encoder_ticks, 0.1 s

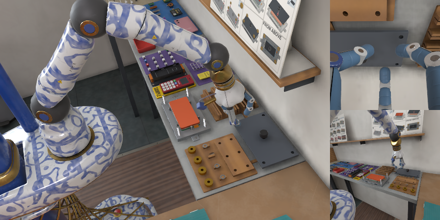R joints 30 34 10 96 -4 38 -73, 572 -197 944, 24 -3 -97, 58 80 12, 37, tips 0 -26 146, 22 13 147, -23 13 146. Torso joints 541. Base. Camera 189 -841 1695, 18 72 -68, 91 -38 -17
2390,2431,2162,3135,2008,2477,1216,37,0,-26,146,22,13,147,-23,13,146,541,0,0,2048

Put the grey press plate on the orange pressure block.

2413,2514,2161,3010,2004,2514,1183,37,0,-27,147,23,13,147,-23,13,147,541,0,0,2048
